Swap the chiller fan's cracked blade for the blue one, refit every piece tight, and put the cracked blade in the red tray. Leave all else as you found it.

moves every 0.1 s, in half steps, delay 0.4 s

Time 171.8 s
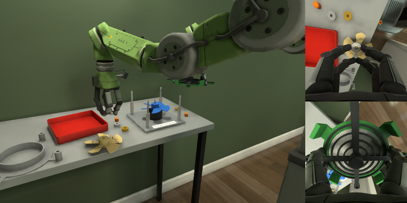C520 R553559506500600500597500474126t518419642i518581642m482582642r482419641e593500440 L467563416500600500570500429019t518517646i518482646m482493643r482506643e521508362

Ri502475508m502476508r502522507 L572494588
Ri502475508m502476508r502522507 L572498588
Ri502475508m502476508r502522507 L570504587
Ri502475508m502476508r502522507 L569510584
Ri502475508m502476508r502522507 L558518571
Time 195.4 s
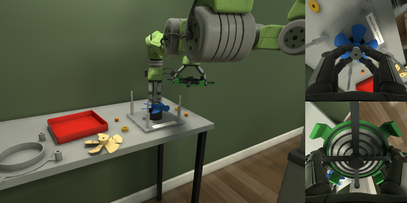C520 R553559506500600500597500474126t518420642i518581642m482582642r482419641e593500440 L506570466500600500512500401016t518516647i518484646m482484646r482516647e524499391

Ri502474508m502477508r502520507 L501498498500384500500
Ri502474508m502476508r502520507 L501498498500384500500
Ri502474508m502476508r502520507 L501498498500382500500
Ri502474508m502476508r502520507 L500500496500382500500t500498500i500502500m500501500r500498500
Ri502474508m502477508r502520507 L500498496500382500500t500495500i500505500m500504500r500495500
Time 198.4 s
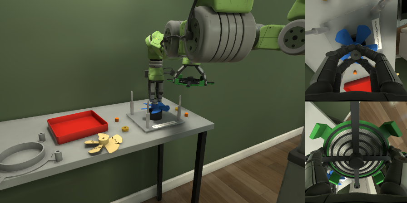C520 R553559506500600500597500474126t518420642i518581642m482582642r482419641e593500440 L506570466500600500497500400000t519505646i518492646m482495645r482505646e524503390

Ri502474508m502477508r502520507 L502498496500618500500
Ri502474508m502477508r502520507 L502498496500618500500
Ri502474508m502477508r502520507 L502498496500618500500
Ri502474508m502477508r502520507 L502498496502616501500
Ri502474508m502477508r502520507 L502498496502618501500
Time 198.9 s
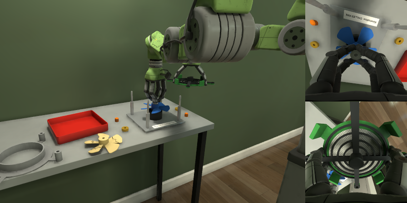C520 R553559506500600500597500474126t518420642i518581642m482582642r482419641e593500440 L506570466500600500413500452000t519505646i518492646m482494645r482505646e524507390

Ri502474508m502477508r502520507 L500498496500618500500
Ri502474508m502477508r502520507 L500498496500618500500
Ri502474508m502477508r502520507 L500498496500618500500
Ri502474508m502477508r502520507 L500498496500618500500i500513495
Ri502474508m502477508r502520507 L500498496500618500500t499496498i500509496m500505497r500493497
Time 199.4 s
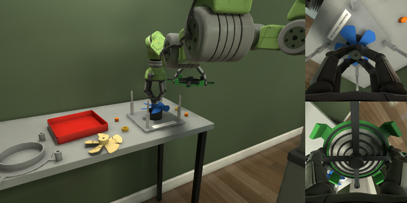C520 R553559506500600500597500474126t518420642i518581642m482582642r482419641e593500440 L506570466500600500414500551000t519505646i518492646m482495645r482505646e524511390

Ri502474508m502477508r502520507 L500498496500614500500t499504500i500500499m500497500r500503499
Ri502474508m502477508r502520507 L499498497500576500500t499510501i500493500m500491501r500510501
Ri502474508m502477508r502520507 L499498497500526500500t499510501i500491501m500490502r500511501
Ri502474508m502477508r502520507 L499496497502464501500t499510501i500491501m500489502r500511501
Ri502474508m502477508r502520507 L499498497502416501500t500504500
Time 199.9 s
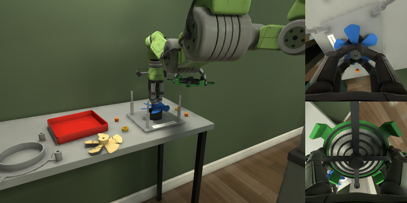C520 R553559506500600500597500474126t518420642i518581642m482582642r482419641e593500440 L506570466500600500501500600000t519506646i518492646m482494645r482505646e524514391

Ri502474508m502477508r502520507 L501498498500388500500t500501500i500499500m500498500r500502500
Ri502474508m502477508r502520507 L502500496501382498500t500499500r500499500
Ri502474508m502477508r502520507 L501498498500382500500
Ri502474508m502477508r502520507 L501500498500384500500t500499500m500501500
Ri502474508m502477508r502520507 L501498498500382500500
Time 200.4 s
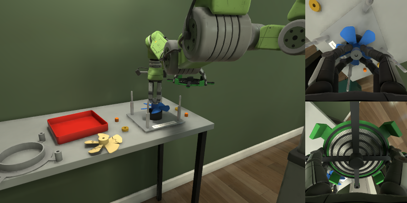C520 R553559506500600500597500474126t518420642i518581642m482582642r482419641e593500440 L506570466500600500486500599019t518517647i518483647m482483647r482518646e524513390

Ri502474508m502477508r502520507 L502500496500382500500
Ri502474508m502477508r502520507 L501498498500382500500
Ri502474508m502477508r502520507 L501498498500382500500
Ri502474508m502477508r502520507 L499498497500382500500
Ri502474508m502477508r502520507 L500498496500382500500
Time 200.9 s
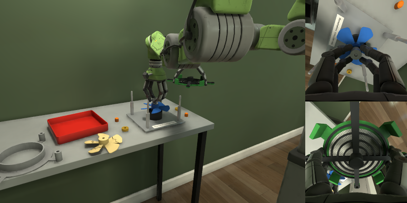C520 R553559506500600500597500474126t518420642i518581642m482582642r482419641e593500440 L506570466500600500407500537016t518516647i518484646m482483647r482516646e524509390

Ri502474508m502477508r502520507 L502498496500384500500
Ri502474508m502477508r502520507 L501498498500384500500
Ri502474508m502477508r502520507 L501498498502382501500
Ri502474508m502477508r502520507 L501498498502382501500
Ri502474508m502477508r502520507 L502500496500384500500
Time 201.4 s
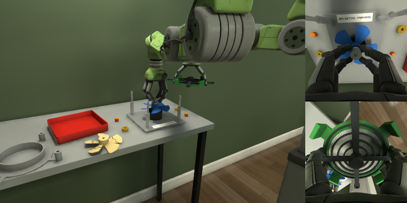C520 R553559506500600500597500474126t518420642i518581642m482582642r482419641e593500440 L506570466500600500421500439016t518516647i518484646m482484647r482516646e524504390

Ri502474508m502477508r502520507 L499498497500384500500
Ri502474508m502477508r502520507 L499498497500382500500
Ri502474508m502477508r502520507 L501498498500382500500
Ri502474508m502477508r502520507 L501498498500382500500
Ri502474508m502477508r502520507 L502498496502382501500
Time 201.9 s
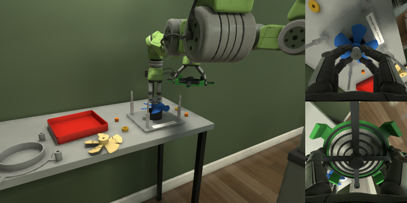C520 R553559506500600500597500474126t518420642i518581642m482582642r482419641e593500440 L506570466500600500512500401016t518516647i518484646m482484647r482516646e524499391

Ri502474508m502477508r502520507 L500498496502382501500
Ri502474508m502477508r502520507 L502498496500382500500
Ri502474508m502477508r502520507 L501498498500382500500
Ri502474508m502477508r502520507 L501498498500384500500t500498500i500502500m500503500r500498500
Ri502474508m502477508r502520507 L499500497500382500500t500495500i500505500m500505500r500496500
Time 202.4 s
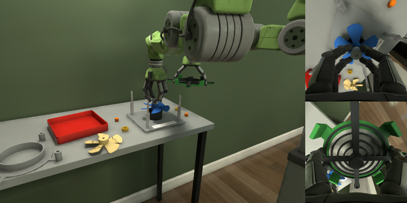C520 R553559506500600500597500474126t518420642i518581642m482582642r482419641e593500440 L506570466500600500592500461016t518516647i518484646m482484647r482516646e524495391

Ri502474508m502477508r502520507 L499498497500388500500t500495500m500505500r500496500
Ri502474508m502477508r502520507 L501498498500424500500t500495500i500505500m500506500r500495500
Ri502474508m502477508r502520507 L502498496t500495500i500505500m500506500r500498500
Ri502474508m502477508r502520507 L502498496500494500500t500495500i500502500m500506500r500501500
Ri502474508m502477508r502520507 Lt500497498i500504498m500505497r500496498
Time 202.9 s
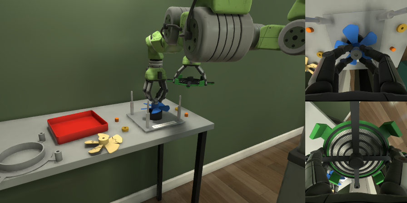C520 R553559506500600500597500474126t518420642i518581642m482582642r482419641e593500440 L506570466500600500580500559011t518513647i518486647m482487647r482514646e523494391

Ri502474508m502477508r502520507 Lt500494496i500509495m500509495r500490496e500548494
Ri502474508m502477508r502520507 Lt500494496i500510495
Ri502474508m502477508r502520507 Li500509496r500492497
Ri502474508m502477508r502520507 L501498498502504501500i500508497
Ri502474508m502477508r502520507 L501498498502540501500
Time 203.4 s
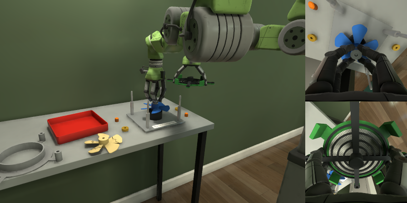C520 R553559506500600500597500474126t518420642i518581642m482582642r482419641e593500440 L506570466500600500564500577004t518510647i518489647m482491647r482512646e523494391

Ri502474508m502477508r502520507 L501496498500582500500
Ri502474508m502477508r502520507 L501496498500606500500t500494498i500509497m500508497r500493498
Ri502474508m502477508r502520507 L501496498500610500500i500509496m500509496r500492497
Ri502474508m502477508r502519507 L501496498502588501500t499494498i500510496m500510496r500490496
Ri502474508m502477508r502519507 L501496498500558500500t499493497i500511495m500510495
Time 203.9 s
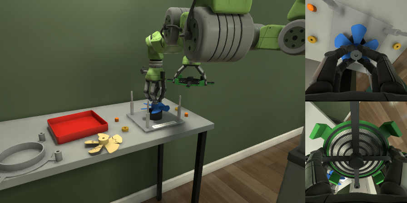C520 R553559506500600500597500474126t518420642i518581642m482582642r482419641e593500440 L506570466500600500577500564000t519508645i518492645m482493645r482509645e524495391

Ri502474508m502477508r502520507 L501496498500542500500r500490495
Ri502474508m502477508r502520507 L501496498500538500500m500510495r500490496
Ri502474508m502477508r502520507 L501496498500538500500
Ri502474508m502477508r502520507 L501496498500540500500
Ri502474508m502477508r502520507 L502496496500564500500
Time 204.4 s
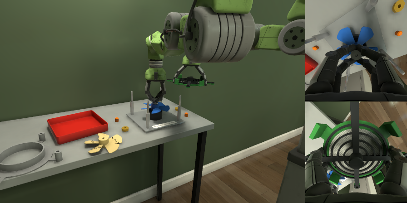C520 R553559506500600500597500474126t518420642i518581642m482582642r482418641e593500440 L506570466500600500600500495000t519506645i518493645m482495645r482508645e524497391

Ri502474508m502477508r502520507 L502496496501588498500
Ri502474508m502477508r502520507 L501496498500582500500
Ri502474508m502477508r502520507 L502496496500558500500
Ri502474508m502477508r502520507 L502496496500542500500
Ri502474508m502477508r502520507 L502496496500536500500
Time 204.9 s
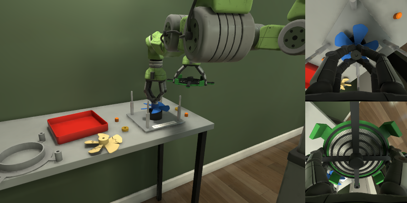C520 R553559506500600500597500474126t518420642i518581642m482582642r482418641e593500440 L506570466500600500587500451000t519506645i518493645m482495645r482507645e524499391

Ri502474508m502477508r502520507 L502496496500536500500
Ri502474508m502477508r502520507 L502496496500540500500
Ri502474508m502477508r502520507 L502496496500564500500
Ri502474508m502477508r502520507 L502496496500588500500
Ri502474508m502477508r502520507 L502496496500582500500
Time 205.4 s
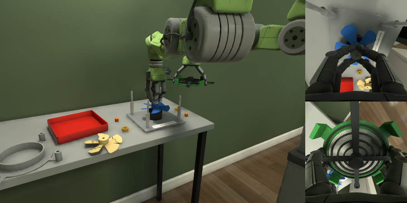C520 R553559506500600500597500474126t518420642i518581642m482582642r482418641e593500440 L506570466500600500555500416000t519506645i518493645m482495645r482507645e524501390

Ri502474508m502477508r502520507 L500496496501558498500
Ri502474508m502477508r502520507 L500496496500542500500
Ri502474508m502477508r502520507 L502496496500538500500
Ri502474508m502477508r502520507 L502496496500538500500
Ri502474508m502477508r502520507 L500496496500540500500
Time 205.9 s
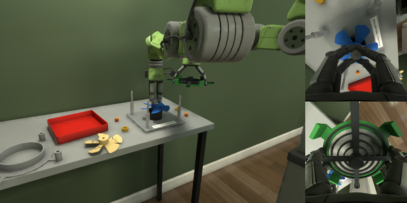C520 R553559506500600500597500474126t518420642i518581642m482582642r482418641e593500440 L506570466500600500498500400000t519506645i518493645m482495645r482507645e524503390

Ri502474508m502477508r502520507 L500496496502564501500
Ri502474508m502477508r502520507 L502498496500490500500
Ri502474508m502477508r502520507
Ri502474508m502477508r502520507
Ri502474508m502477508r502520507
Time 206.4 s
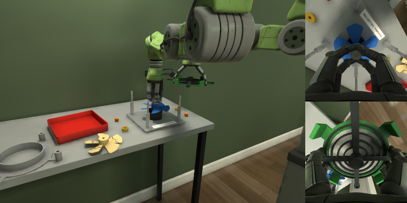C520 R553559507500600500597500474126t518420642i518581642m482582642r482418641e593500440 L506570466500600500456500410000t519505645i518493645m482495645r482506645e524505390

Ri502474508m502477508r502520507
Ri502474508m502477508r502519507 L502498496500512500500
Ri502474508m502477508r502519507 L502498496500554500500
Ri502474508m502477508r502520507 L502498496500594500500
Ri502474508m502477508r502520507 L500496496500612500500
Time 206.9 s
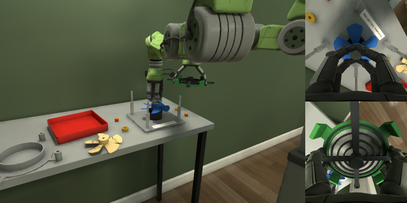C520 R553559506500600500597500474126t518420642i518581642m482582642r482418641e593500440 L506570466500600500471500404000t519506645i518493645m482495645r482506645e524504390

Ri502474508m502477508r502520507 L500496496501616498500
Ri502474508m502477508r502519507 L500496496501618498500
Ri502474508m502477508r502519507 L502496496500618500500
Ri502474508m502477508r502519507 L500496496502618501500
Ri502474508m502477508r502520507 L500496496502608501500
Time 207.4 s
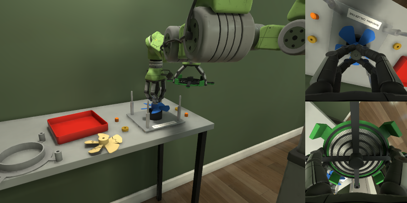C520 R553559506500600500597500474126t518420642i518581642m482582642r482418641e593500440 L506570466500600499420500440000t519504645i518493645m482496645r482506645e524506390

Ri502474508m502477508r502520507 L500496496500580500500
Ri502474508m502477508r502519507 L499496497500554500500
Ri502474508m502477508r502519507 L499498497500486500500
Ri502474508m502477508r502519507 Lt498499500i500514494m500504498r500486494
Ri502474508m502477508r502519507
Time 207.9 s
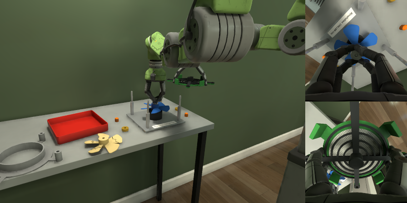C520 R553559506500600500597500474126t518420642i518581642m482582642r482418641e593500440 L506571466500600500406500534000t520500643i518491646m482501643r482510646e524510390

Ri502474508m502477508r502519507
Ri502474508m502477508r502519507
Ri502474508m502477508r502519507 L500498496502492501500t499501501i500512495m500505498r500487494
Ri502474508m502477508r502519507 L500498496502464501500t499507502i500506497m500498500r500493496
Ri502474508m502477508r502519507 L497500497500446500500t499515503i500495499m500488502r500503499
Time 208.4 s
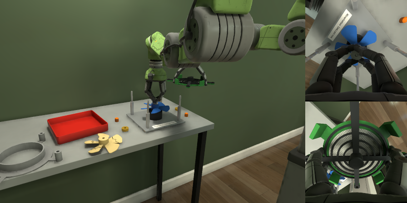C520 R553559506500600500597500474126t518420642i518581642m482582642r482418641e593500440 L507571466500600500405500532000t519498642i518492646m482500643r482510646e524509390

Ri502474508m502477508r502519507 L497500497500462500500t499519504i500488501m500483503r500509500
Ri502474508m502477508r502519507 L499498497500486500500t499519504i500486502m500482503r500510501
Ri502474508m502477508r502519507 Lt499514502i500488502m500484503
Ri502474508m502477508r502519507 Lt500504501i500495501
Ri502474508m502477508r502519507 Lt500499500i500499500m500498500r500501500
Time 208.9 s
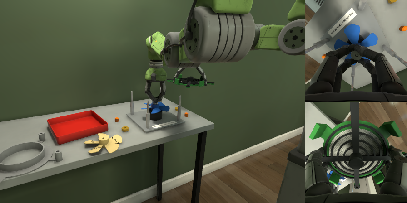C520 R553559506500600500597500474126t518420642i518581642m482582642r482418641e593500440 L506571466500600500400500508000t519506644i518492645m482495644r482510645e524509390

Ri502474508m502477508r502519507 Li500502500m500502500
Ri502474508m502477508r502519507 L502488496
Ri502474508m502477508r502519507 L502476496
Ri502474508m502477508r502519507 L501464498502500501500
Ri502474508m502477508r502519507 L499462497t500501500i500499500m500499500r500501500
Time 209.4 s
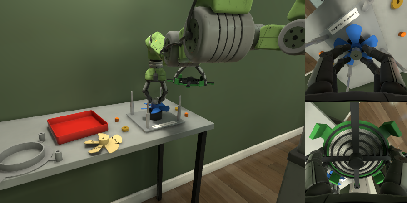C520 R553559506500600500597500474126t518420642i518581642m482582642r482418641e593500440 L506571466500600500400500505025t518520647i518479647m482478647r482519647e524508390

Ri502474508m502477508r502519507 L486464486500498500500t500506500i500493500m500494500r500507500
Ri502474508m502477508r502519507 L466474471501494498500t500512500i500488500m500488500r500512500
Ri502474508m502477508r502519507 L443482453501484498500t500516500i500483500m500484500r500517500
Ri502474508m502477508r502519507 L422490436500470500500t500518500i500481500m500482500r500518500
Ri502474508m502477508r502519507 L413492428498452499500t500518500i500481500m500481500r500519500
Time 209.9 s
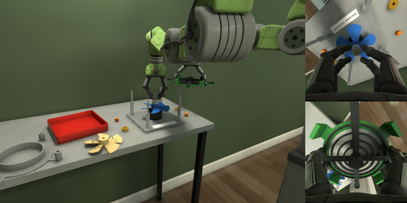C520 R553559506500600500597500474126t518420642i518581642m482582642r482418641e593500440 L506564465499600501400499505023t518520647i518481647m482480647r482520646e524506389

Ri502474508m502477508r502519507 L409496426498434499500t500518500i500481500m500481500r500519500
Ri502474508m502477508r502519507 L409498426500420500500t500518500i500481500m500480500r500520500
Ri502474508m502477508r502519507 L411498427499412502500t500518499i500481499m500481499r500519499
Ri502474508m502477508r502519507 L410498429497408501500t500517499i500481499m500481499r500519499
Ri502474508m502477508r502519507 L408500428498406499500t500516499i500483499m500483499r500517499
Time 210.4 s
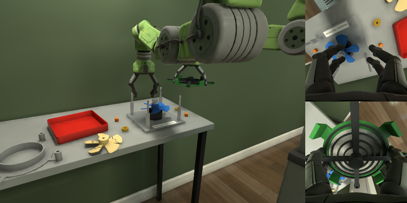C520 R553559506500600500597500474126t518420642i518581642m482582642r482418641e593500440 L489560452501600501402501479071t518544647i518457647m482457647r482543647e519505380

Ri502474508m502477508r502519507 L409502426500408500500t500511500r500511500
Ri502474508m502477508r502519507 L409502426499408502500t500506500i500495500m500495500
Ri502474508m502477508r502519507 L411502427499408502500t500501500
Ri502474508m502477508r502519507 L410502429499408502500e461494491
Ri502474508m502477508r502519507 L413506428500408500500e458496492
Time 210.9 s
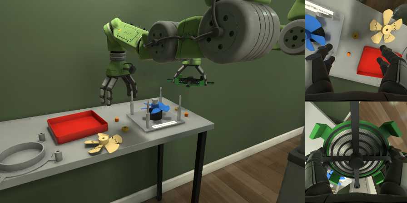C520 R553559506500600500597500474126t518420642i518581642m482582642r482418641e593500440 L465560434501600501447501415126t518571646i518429646m482428646r482572646e513503373

Ri502474508m502477508r502519507 L413508428500408500500e454494492
Ri502474508m502477508r502519507 L410508429499408502500
Ri502474508m502477508r502519507 L410512429497408501500
Ri502474508m502477508r502519507 L412516430499408502500
Ri502474508m502477508r502519507 L413518428499408502500
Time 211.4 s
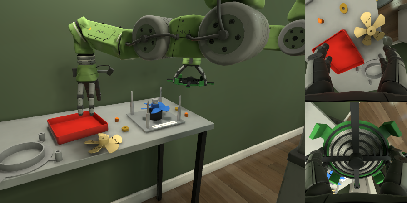C520 R553559506500600500597500474126t518420642i518581642m482582642r482418641e593500440 L442562415501600501527501404126t518574646i518426646m482426647r482574646e503501369

Ri502474508m502478508r502519507 L414524430499412502500
Ri502474508m502478508r502519507 L415530433499420502500
Ri502474508m502477508r502519507 L422542438499434502500
Ri502474508m502477507r502519506 L428554443501452503500
Ri502474508m502477507r502519506 L448560457501470503500
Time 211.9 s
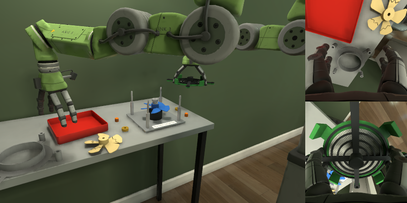C520 R553559506500600500597500474126t518420642i518581642m482582642r482418641e593500440 L418566397501600500589499454126t518574646i518426646m482426647r482574647e487497367

Ri502474508m502477508r502519507 L471556475499486502500
Ri502474508m502477508r502519507 L490538492498496504500
Ri502474508m502477508r502519507
Ri502474508m502477508r502519507
Ri502474508m502477508r502519507
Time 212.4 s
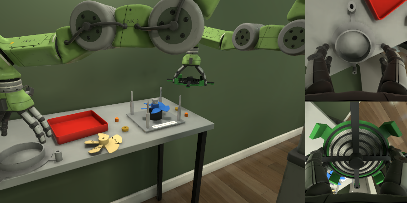C520 R553559506500600500597500474126t518420642i518581642m482582641r482418641e593500440 L400579383501600501600499499126t518574646i518426647m482426647r482574647e471496364

Ri502474508m502477508r502519507
Ri502474508m502477508r502519507
Ri502474508m502477508r502519507
Ri502474508m502477508r502519507 L504498502
Ri502474508m502477508r502519507
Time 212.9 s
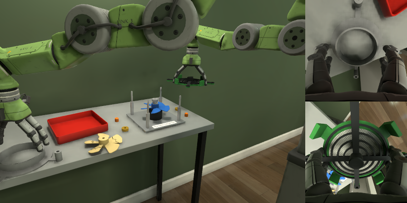C520 R553559506500600500597500474126t518420642i518581642m482582641r482418641e593500440 L399582383500600500600500500126t518574646i518426647m482426647r482574647e471498364

Ri502474508m502477508r502519507 Le504540500
Ri502474508m502477508r502519507
Ri502474508m502477508r502519507
Ri502474508m502477508r502519507 L503504499
Ri502474508m502477508r502519507e498498504 L506522496e497518501
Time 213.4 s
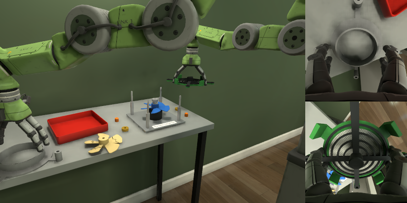C520 R553559506500600500597500474126t518420642i518581642m482582641r482418641e593500440 L399583383500600500600500500126t518574646i518426647m482426647r482574647e472498364

Ri502474508m502477508r502519507 L507536494500498500500
Ri502474508m502477508r502519507 L506536496
Ri502474508m502477508r502519507 L503522499
Ri502474508m502477508r502519507
Ri502474508m502477508r502519507
Ri502474508m502477508r502519507 L504498500
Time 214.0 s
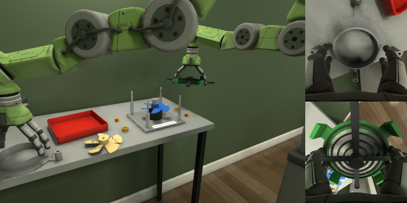C520 R553559506500600500597500474126t518420642i518581642m482582641r482418641e593499440 L400588383500600500600500500126t518574646i518426647m482426647r482574647e471501364

Ri502474508m502477508r502519507 Lt500495500i500504500m500504500r500496500
Ri502474508m502477508r502519507 Lt500489500i500510500m500510500r500490500
Ri502474508m502477508r502519507 Lt500488500i500512500m500512500r500488500
Ri502474508m502477508r502519507 Lt500496501i500502501m500502501r500498501
Ri502474508m502477508r502519507 Lt500495503i500509504m500509504r500492504
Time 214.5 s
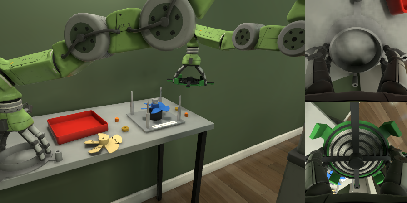C520 R553559506500600500597500474126t518420642i518581642m482582641r482418641e593499440 L400590383500600500600500500126t518574646i518426647m482426647r482574647e471501364

Ri502474508m502477508r502519507 Lt500487504i500521505m500521505r500480505
Ri502474508m502477508r502519507 Lt500482503i500530504m500529504r500472504
Ri502474508m502477508r502519507 Lt500482503i500528504
Ri502474508m502477508r502519507
Ri502474508m502477508r502519507
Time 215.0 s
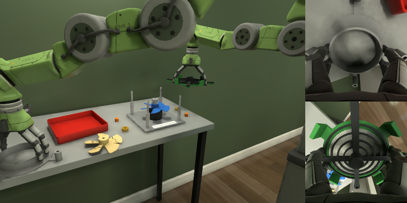C520 R553559506500600500597500474126t518420642i518581642m482582641r482418641e593499440 L400590383500600500600500500118t518567647i518433648m482433648r482567648e471501364

Ri502474508m502477508r502519507
Ri502474508m502477508r502519507 L503492499
Ri502475508m502477508r502519507 L503476499
Ri502475508m502477508r502519507 L504452502
Ri502475508m502477508r502519507 L510428506
Ri502474508m502477508r502519507 L524414514500502500500
Ri502474508m502477508r502519507 L544410531
Ri502475508m502477508r502519507 L564416545500504500500
